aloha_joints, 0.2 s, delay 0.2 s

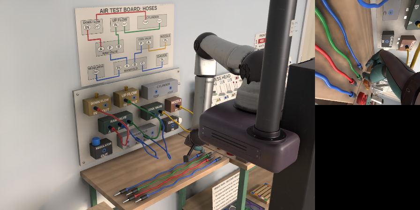R joints 24 88 6 100 21 -65 -63, 465 -225 888, 0 -71 -71, 100 1 -1, 10, tips 15 29 124, 15 65 125, 6 44 74, -10 41 66, -21 40 59. Torso joints 965. Base. Camera -405 790 1604, 71 -61 -35, -66 -75 0
[0.419, 1.542, 0.104, 1.740, 0.368, -1.135, -1.091, 0.10, 0.015, 0.029, 0.124, 0.015, 0.065, 0.125, 0.006, 0.044, 0.074, -0.010, 0.041, 0.066, -0.021, 0.040, 0.059, 0.965, 0.000, 0.000, 0.000]

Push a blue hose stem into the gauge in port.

[0.418, 1.542, 0.108, 1.721, 0.372, -1.122, -1.103, 0.10, 0.015, 0.029, 0.124, 0.015, 0.065, 0.126, 0.006, 0.044, 0.074, -0.010, 0.041, 0.066, -0.021, 0.040, 0.059, 0.965, 0.000, 0.000, 0.000]
